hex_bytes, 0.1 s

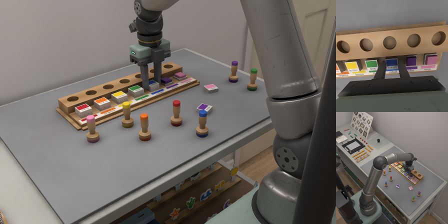R -54 467 958, 0 100 0, 77 0 63, 32. Camera 1371, -1 51 86, 100 1 0

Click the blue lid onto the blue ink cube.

8008008008008008009B6
